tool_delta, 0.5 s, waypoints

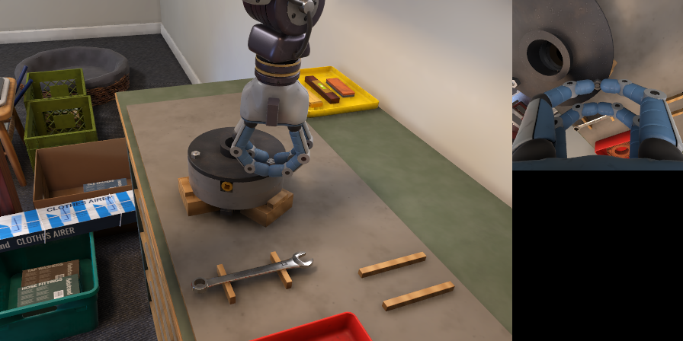R 37 377 562, 0 100 1, 99 0 -11, 7, tips 18 -11 131, 18 12 131, -18 6 130, -18 -6 129. Base. Camera 483, 2 56 83, 100 -4 0

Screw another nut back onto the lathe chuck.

R503510500500499422505t500496500i500503500m500503500r500497500 B500500500
